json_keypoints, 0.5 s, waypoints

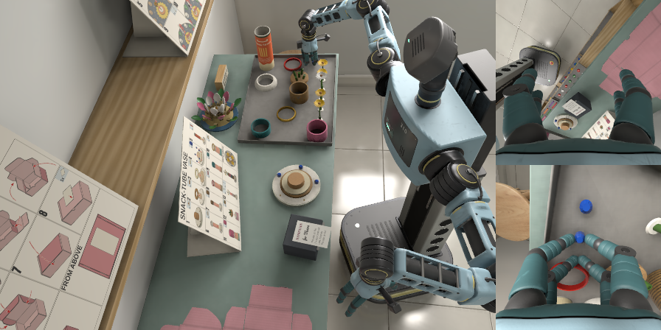R 196 -705 25, 1 0 -100, 3 100 0, 12, tips 19 -12 131, 19 16 131, -19 6 131, -19 -7 131. L 369 428 297, 0 0 -100, 96 28 0, 112, tips 19 66 131, 19 -66 131, -19 -66 131, -19 66 131. Base. Camera 579 726 1362, 0 -58 -81, -97 19 -14
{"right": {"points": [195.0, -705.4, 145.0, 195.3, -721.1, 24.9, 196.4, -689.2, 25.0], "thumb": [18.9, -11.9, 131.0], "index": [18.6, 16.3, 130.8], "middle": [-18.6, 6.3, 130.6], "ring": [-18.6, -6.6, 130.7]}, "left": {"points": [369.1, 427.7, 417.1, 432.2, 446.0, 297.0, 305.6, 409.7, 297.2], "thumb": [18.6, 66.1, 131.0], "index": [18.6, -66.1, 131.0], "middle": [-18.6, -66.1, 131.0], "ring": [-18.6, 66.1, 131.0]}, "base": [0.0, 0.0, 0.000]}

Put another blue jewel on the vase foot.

{"right": {"points": [210.5, -677.9, 215.0, 211.2, -687.7, 95.0, 211.8, -667.7, 95.0], "thumb": [18.9, -8.8, 130.0], "index": [18.6, 10.2, 129.0], "middle": [-18.6, 2.3, 129.2], "ring": [-18.6, -2.4, 129.1]}, "left": {"points": [368.7, 428.3, 417.2, 431.7, 446.5, 297.0, 305.2, 410.2, 297.3]}, "base": [0.0, 0.1, 0.000]}
